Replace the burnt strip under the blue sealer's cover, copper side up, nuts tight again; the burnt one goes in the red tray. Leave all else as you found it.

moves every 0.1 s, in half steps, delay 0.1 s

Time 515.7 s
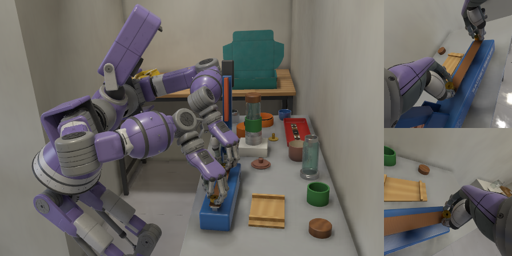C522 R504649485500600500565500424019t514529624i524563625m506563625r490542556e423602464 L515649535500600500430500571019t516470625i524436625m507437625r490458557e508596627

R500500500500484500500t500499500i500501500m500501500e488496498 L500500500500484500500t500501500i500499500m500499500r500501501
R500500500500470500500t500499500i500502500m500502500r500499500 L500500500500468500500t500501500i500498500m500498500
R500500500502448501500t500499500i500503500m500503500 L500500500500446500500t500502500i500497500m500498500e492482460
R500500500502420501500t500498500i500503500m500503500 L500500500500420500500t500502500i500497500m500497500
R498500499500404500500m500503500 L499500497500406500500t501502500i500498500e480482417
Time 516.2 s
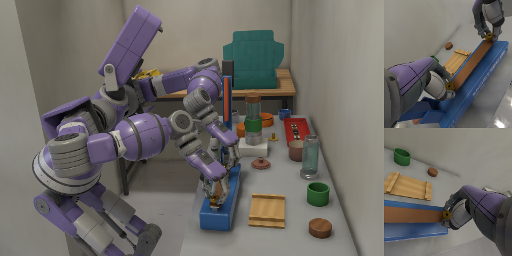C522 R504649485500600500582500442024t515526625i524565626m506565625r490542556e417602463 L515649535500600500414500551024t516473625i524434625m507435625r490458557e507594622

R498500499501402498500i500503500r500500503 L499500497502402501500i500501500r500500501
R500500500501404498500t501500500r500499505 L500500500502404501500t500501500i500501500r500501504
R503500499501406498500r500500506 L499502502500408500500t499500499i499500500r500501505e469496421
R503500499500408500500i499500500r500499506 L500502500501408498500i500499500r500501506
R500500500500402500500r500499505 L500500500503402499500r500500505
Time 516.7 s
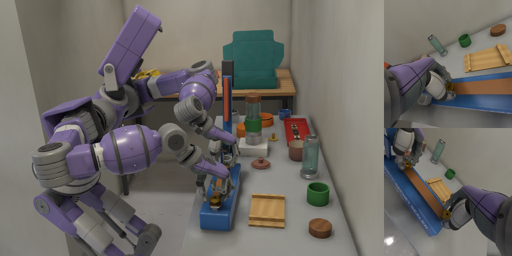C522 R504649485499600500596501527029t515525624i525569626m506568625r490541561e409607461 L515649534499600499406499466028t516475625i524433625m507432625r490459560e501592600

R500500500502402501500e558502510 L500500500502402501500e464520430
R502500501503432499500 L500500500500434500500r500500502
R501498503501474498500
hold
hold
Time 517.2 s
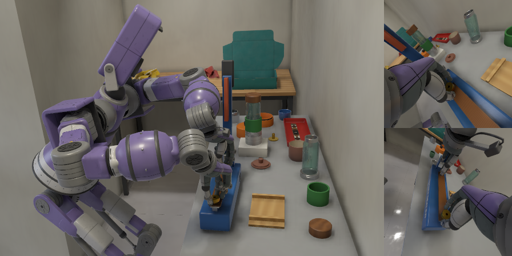C522 R504649485500600501560499580028t515525624i524568626m506568625r490540566e420607463 L515649534500600500446500416028t516475624i524432625m507432625r490460566e494595587

R501502498500502500500t500503500i500497500m500498500 Lt499499500i500501500m500503500
R501502498500506500500t500505500i500494500m500495500 L501500498500504500500t499496500i500504500m500505500
R500500500500510500500t500505500i500494500m500495500 L500500500500510500500m500505500
R499500502500514500500t499500500i500494500m500495500 L500500500500514500500t500496500i500504500m500506500
R500500500500522500500t500502499i500498499m500499499 L500500500500524500500t500501500i500505500m500500499
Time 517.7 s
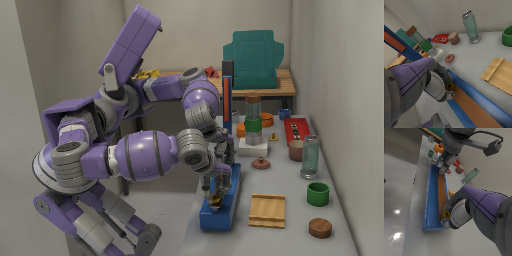C522 R504649485500600501563499578023t515527625i524564626m506565626r490540566e419608463 L515649534500600500443500418023t515473624i524435625m507435626r490460566e495595587

R498500499500536500500t501508498i500496499m500498499 L500500500500536500500t500496499i499502499m500503498e510484521
R499500497497562501500t502514497i499495498m500496498r500500497 L500502500500560500500t501490498i499503499m499505498r500500497e522490541
R498500499497584501500t502516496i499492498m500494498 L500500500500584500500t501488497
R500500500500592500500i498491497m500493497r500500497 L500500500500592500500r500500497e529480571
R500500500501594498500r500500497 L500500500500592500500t499489497i499505499m500505498r500500497
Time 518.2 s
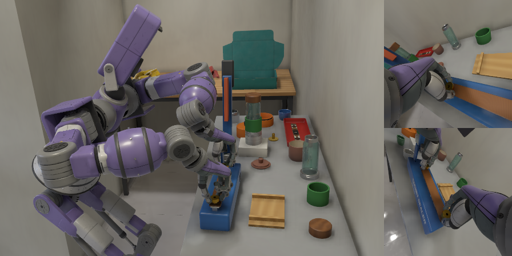C522 R504649485499600499591501542019t515530624i524564626m506564625r490540563e411607461 L515649534500600500412500452020t516472624i524436625m506437625r490460564e499593596

R500500500501594498500t503514496i498491497 L500500500499592502500t499488496m500506497
R502500501500598500500r500500497e529482506 L502500501499598502500i499506498r500500497
R502500501500600500500 L502500501499600502500t499488497r500499497
R501500498500606500500r500501497e568470517 L500500500500602500500
R501498498500586500500 L500500500498584499500r500499497
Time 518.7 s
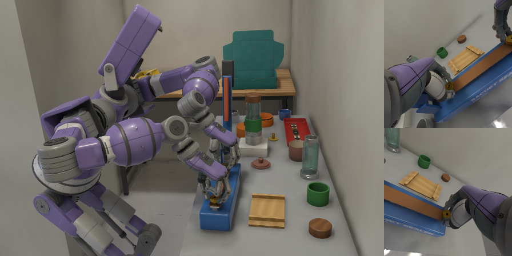C522 R504649485500600500590500456019t514529624i524563625m506563625r490540559e414603462 L515649534500600500408500539019t516471624i523437625m506437625r490459559e506592618

R501498498498546499500 L502500501497544501500
R501498498500514500500t504515496r500501499 L502500501499512502500
Lt498488496r500499499
hold
R502498501499498502500t501509498i499495499m500497499 L500500500500496500500t499493498i500503499m500503499
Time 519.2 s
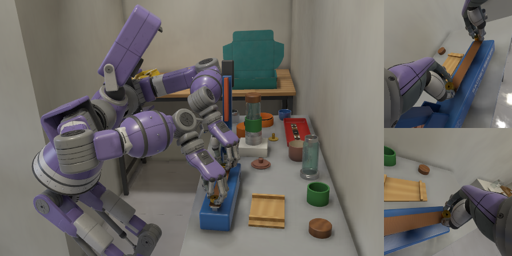C522 R504649485500600500565500424019t515529624i524563625m506563625r490542557e422600465 L515649534500600500430500571019t516471624i523437625m506437625r490458556e508596627

R502500501500494500500t500501500i500499500m500499500 L500500500500494500500t500499500i500501500m500501500r500501500
R500500500500484500500t500499500i500501500m500501500 L500500500502486501500t500501500i500499500m500499500
R500500500500470500500t500499500i500502500m500502500 L500500500502470501500t500501500i500498500m500498500
R500500500500448500500t500499500i500502500m500503500 L500500500500446500500t500502500i500497500m500498500
R499500502500420500500t500498500i500503500m500503500 L500500500500420500500m500498500e487482435
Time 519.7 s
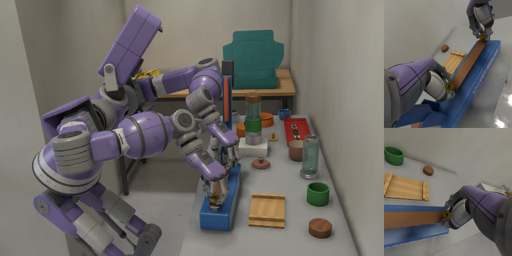C522 R504649485500600500574500433023t515526625i524564626m506564625r490542557e420601464 L515649534500600500421500562023t515473624i524435625m506436625r490458556e508595625

R498502499500402500500 L498500499500404500500
R499500497503404499500i500503500r500499501 L499500497501404498500e475488413
R501500498503408499500m500501500r500499505 L501502498503408499500m500498500r500501504
R500500500501408498500 L500500500503408499500i500499500r500501505e468498418
R500500500501408498500t500501499m500501500r500499506e520502501 L500500500500408500500r500501505e467502424
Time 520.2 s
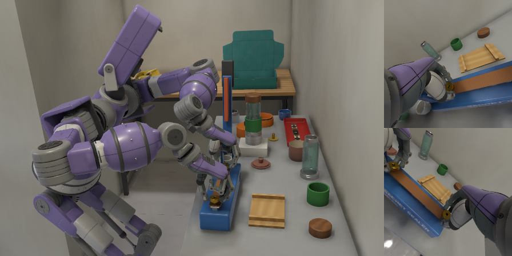C522 R504649485499600500600501509028t515525625i524568626m506567625r490541558e409606461 L515649534500600500401500484026t515474624i524433625m506433625r490459557e503592605

R500500500500402500500r500500505 L500498500500402500500r500500505
R503500499500400500500i499500500 L500500500500400500500r500500504e464518430
R502502501501428498500r500500502 L498502499501430498500r500500503
R499500502501470498500 L500500500501472498500m501500500r500500502
R497498501500494500500
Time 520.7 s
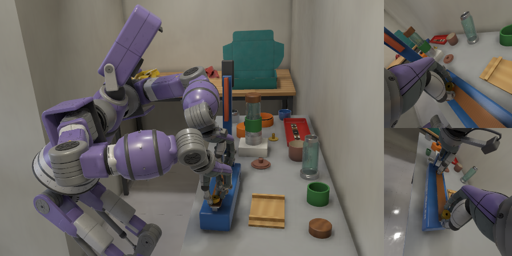C522 R505649485500600501562500578028t515526624i524569626m506568625r490540566e419607463 L515649534500600500444500417028t515474624i524432625m506432625r490460564e494595587

R499498502 Lr500500501
Ri500497499m500499500 L501500498t500499500i500501500m500502500
Rt500503500i500494499m500496500 L501500498500502500500t500496500i500505500m500505500
R500500500500504500500i500494500 L500500500500504500500
R500500500500508500500m500495500 L500500500500508500500t500496500i500505500m500505500
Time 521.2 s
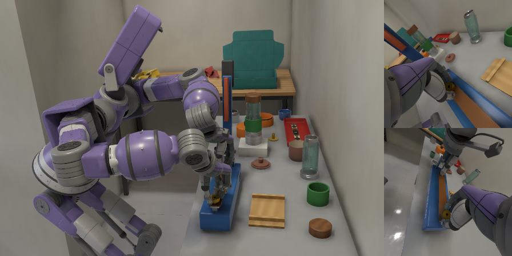C522 R504649485500600501560500580025t515526624i523566625m506567625r490540566e419607463 L515649534500600500446500416025t515473624i524433625m507434625r490460566e494595586

R500500500500512500500t500498500i500502500m500495500 L500500500500512500500t500499500i500501500m500501500
R500500500500522500500t500501500i500498500m500499500 L500500500500522500500t500493498i499502499m500503498r500500499
R500502500500534500500t500507499i500496499m500498499r500500499 L500500500500534500500t500488496i499505498m499505497r500500497e509484518
R498502499499556502500t501509498i499494499m500497498r500500497 L500500500500556500500t500486496i499506498m499506497e520490535
R498500499497578501500t501509498 L502500501500578500500r500500497
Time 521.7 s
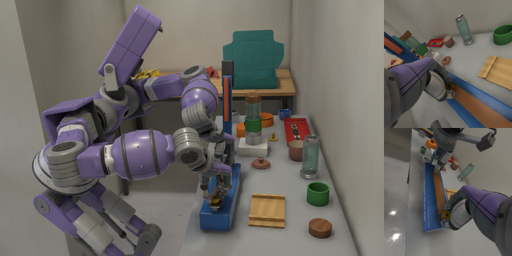C522 R504649486500600501573500568022t515527624i524563626m506564625r490540566e416607462 L515649534500600500432500427020t516471624i524436625m506436625r490460565e496593590

R500500500498592499500t502509498i499494498m500495498r500500497 L502500501499592502500i499506498m500506498r500500497e530480572
R500500500501592498500t502509498i499493498r500500497 L502498501500590500500
R500500500500596500500t502512497i499492497m499493497 L500498500500594500500r500500497
R500500500500596500500r500500497e524482506 L500500500499596502500
R500500500500600500500r500500497 L502500501499600502500r500499497
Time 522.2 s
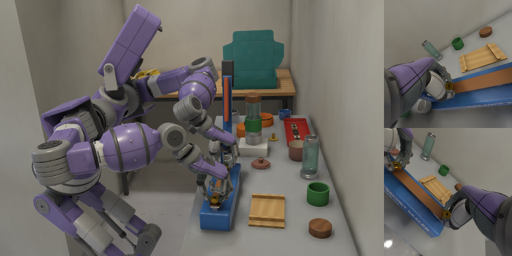C522 R504649485499600500600501494020t514529624i524563625m507564625r490540561e409605461 L515649534500600501400500499019t516471624i524437625m506437625r490460560e503590608

R500500500500604500500m500494498 L502500501499602502500
R500500500500594500500t503511497r500501498e569472520 L502500501498592499500
R500498500498554499500 L502498501498552499500r500499498
R500498500500518500500 L500498500499516502500
Rr500501499 L501500498499502502500
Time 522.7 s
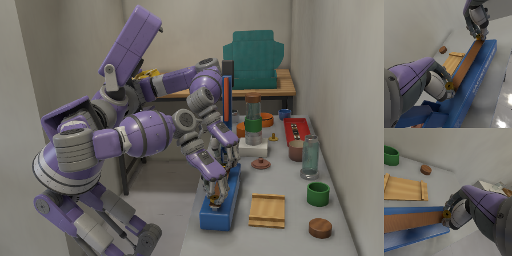C522 R504649485500600500566500425019t514529624i524563625m506563625r490541557e422599465 L515649534501600500429501570019t517471624i524436625m506437625r490458557e508596627

hold
Lt498487497r500499500
Rt502508498i499495499m500497499 L500498500500498500500t499492498i499504499m500504499
R500498500500496500500t500502500i500499500m500499500 L500498500500494500500t500498500i500501500m500501500r500500501
R500498500500488500500t500499500i500501500m500501500 L500500500500488500500t500501500i500499500m500499500r500501500
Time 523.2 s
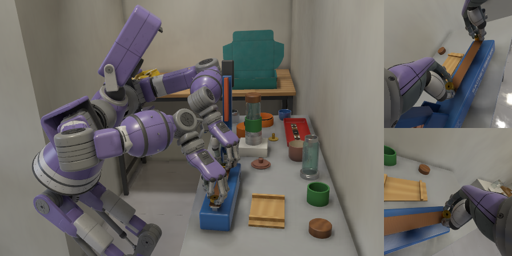C522 R504649485500600500566500424020t515528624i524563625m506563625r490542557e422599465 L515649534500600500429500571020t516471624i524437625m506437625r490457556e508596627

R500500500500472500500t500499500i500501500m500501500 L500500500500472500500t500501500i500499500m500499500
R500500500500452500500t500498500i500502500m500502500 L500500500502452501500t500502500i500498500m500498500
R500500500500426500500i500502500m500502500 L500500500502426501500e486476436
R498502499500406500500 L500500500500406500500i500499500
R498502499501402498500 L500500500501402498500m500498500r500500502
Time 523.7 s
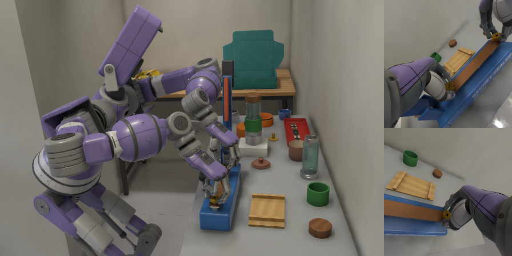C522 R504649486499600500588501453025t515526624i524565625m506565625r490542557e415602463 L515649535499600500409499541025t516474624i524434625m506435625r490458556e507593619

R501500498503406499500i500502500m500502500r500499504 L498502499501406498500i500499500m500498500r500501505e474500415
R501500498500410500500r500499505 L500502500500408500500r500501505e470496419
R500500500501410498500r500499505 L500500500502410501500i500499500r500501505
R500500500500402500500m500501500r500499505 L500498500503404499500t499500500i500499500m500499500r500501504e466514426
R501502498500398500500i499501500r500499504 L500502500501400498500e464518430
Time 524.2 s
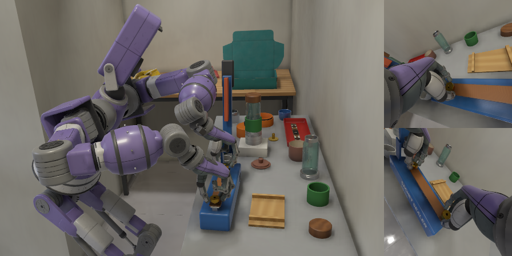C522 R504649485500600500593500538027t515525624i524568625m506568625r490541561e410606461 L515649535500600500411499455027t516475624i524433625m506432625r490459561e500593598

R502500501501422498500r500500503 L501502498500426500500r500500502
R501498503501464498500 L501500498500466500500r500500502e484502478
Rr500500501
hold
Lt500499500m500501500r500500501
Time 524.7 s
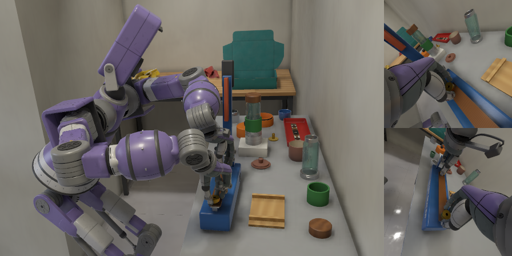C522 R504649485500600500560500580028t515525624i523568625m506568625r490540565e420607463 L515649534500600500447500415028t515475624i524432625m506432625r490460565e494595586

R500502500500502500500t500505500i500495500m500495500 L500500500500502500500t500495500i500504500m500505500
R500500500500504500500 L500500500500504500500
R500500500500506500500i500495500m500495500 L500500500500508500500t500499500i500504500m500505500
R500500500500510500500t500501500i500499500m500499500 L500500500500512500500t500499499i500499500m500501499
R500500500500520500500t501506498i500497499m500498499 L500500500500520500500t500493498i499502499m500503498r500500499
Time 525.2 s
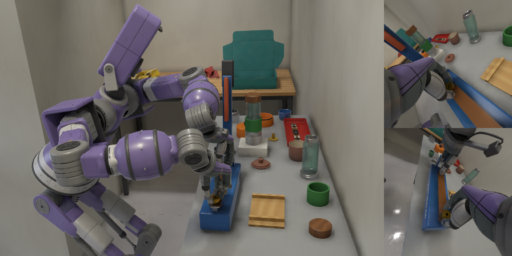C522 R504649485500600500562500579023t515527625i524565626m506564626r490540566e419607463 L515649534500600500444500417023t515473625i524435625m506436626r490460566e494595587

R500500500500530500500t502512497i499495499m500495498r500500497 L500500500500530500500t501487497i499504499m500504498r500500497
R500500500500550500500t502516496i499493498m500494497 L500500500500550500500t501489498
R500500500499576502500t502514496r500500497e457486496 L502500501500574500500t500491498r500500497e531498554
R499500502500590500500t502515496i499492498m500494498r500500497 L502498501500588500500t500491498m500505499r500500497e532490568
R499500502500592500500t502514496r500500497 L502500501500592500500t499489497i499505499m500505498
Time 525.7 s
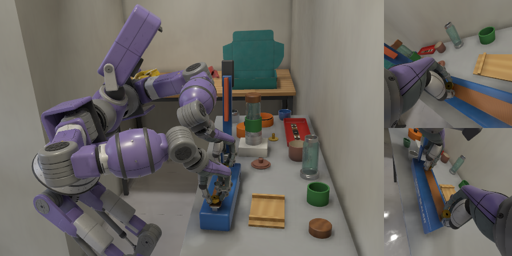C522 R504649485499600500588501548020t514529624i524564625m506563625r490540563e412606462 L515650534500600500416500446020t516471624i524436625m506436625r490460563e499593595

R500500500500594500500t503514496r500500497 L502500501500594500500t499487496m500505498r500500497
R502500501500596500500m500493497r500500497 L502500501499594502500t500486496i499506499m500506498r500499497
R502500501500602500500 L502500501499600502500i500506498
R502500501500604500500r500501498e561474513 L502500501499602502500r500499498e521518590
R502500501500596500500 L502500501499596502500t499487496r500499498
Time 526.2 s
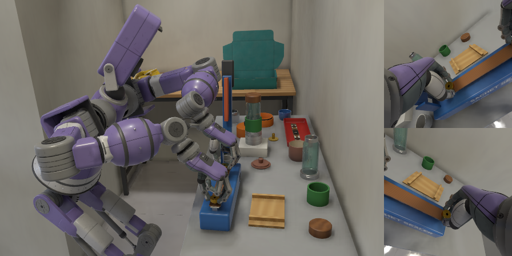C522 R504649485500600500592500462019t514529624i524564626m507563625r490540558e413602462 L515649534500600501405500532019t516470624i524436625m506437625r490459558e506593616

R502500501498562499500 L502500501497562501500
R501500498499524502500t505514496r500501499
L501498498500502500500r500499499
hold
R502500501t503511497i499495498m499496499r500501499 Lt499490497i499504499m500504498
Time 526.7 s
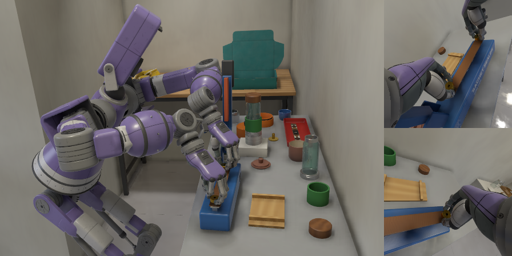C522 R504649485500600500565500424019t515529624i524563626m507563625r490542557e422599465 L515649535500600500430500571019t516470624i524436625m506437625r490458556e508596627

R502500501500496500500t501504499i500498499m500499499r499500500 L500500500499496502500t500496499i500501499m500502499
R500500500500490500500t500499500i500501500m500501500r500499500 L500500500499490502500t500501500i500499500m500499500r500501501
R500500500500476500500t500499500i500501500m501502500r500499501 L500500500500476500500t500501500i500498500m500499500
R502500501500456500500t500498500i500502500m500502500e466506491 L500500500500456500500t500502500i500498500m500498500e494484468
R500500500500430500500t500498500i500503500m500502500 L500500500500430500500t500502500i500497500m500498500
